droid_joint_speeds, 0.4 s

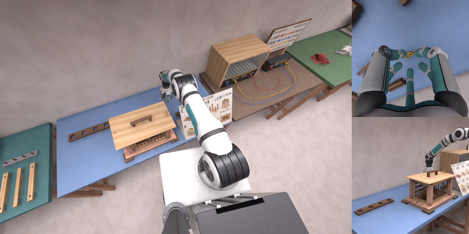R joints -9 84 47 0 50 -2, 742 106 59, 0 0 -100, 98 19 0, 42, tips 0 -29 147, 28 -9 147, 17 24 146, -18 24 147, -28 -9 147. Torso joints 893. Base. Camera 7 174 1004, 49 -10 -87, -19 -98 0

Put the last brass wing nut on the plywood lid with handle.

[0.01, 0.14, -0.13, 0.00, 0.00, 0.13, 0.73, 0.000, 0.000, 0.000, 0.000, 0.000, 0.000, 0.000, 0.000, 0.000, 0.000, 0.000, 0.000, 0.000, 0.000, 0.000, 0.000, 0.000, 0.000, 0.000]
